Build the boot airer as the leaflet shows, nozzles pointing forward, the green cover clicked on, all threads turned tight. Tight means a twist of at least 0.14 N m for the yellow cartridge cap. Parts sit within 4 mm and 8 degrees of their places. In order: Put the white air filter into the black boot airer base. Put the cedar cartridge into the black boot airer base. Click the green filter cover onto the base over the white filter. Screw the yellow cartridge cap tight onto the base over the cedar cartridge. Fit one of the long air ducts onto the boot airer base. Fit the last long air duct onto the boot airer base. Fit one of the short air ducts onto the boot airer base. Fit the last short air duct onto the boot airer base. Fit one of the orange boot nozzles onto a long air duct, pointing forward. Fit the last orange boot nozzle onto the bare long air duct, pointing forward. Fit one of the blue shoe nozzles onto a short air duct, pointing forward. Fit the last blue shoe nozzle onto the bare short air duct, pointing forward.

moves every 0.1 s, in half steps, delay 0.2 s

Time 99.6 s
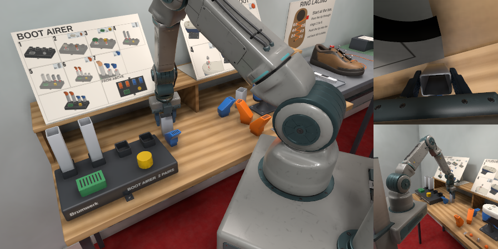C533 R477638467493598520594500534047e507509410

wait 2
R504480501
R504454501
R504430501
R504424501498502500500
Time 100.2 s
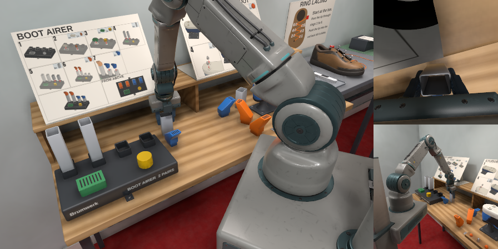C533 R477633467493598520594500534047e508506408

R502430501498510500500
R501442498500522500500
R493452487500532500500
R484458475500538500500
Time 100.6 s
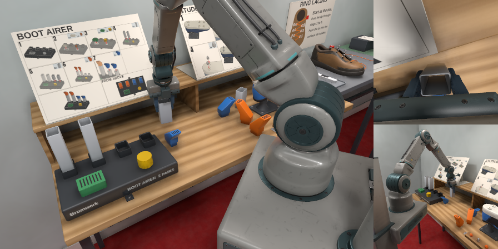C533 R477619467494598520596500527047e511499400

R473464465500540500500
R467472456500540500500
R464478449498540500500
R461484445498542499500
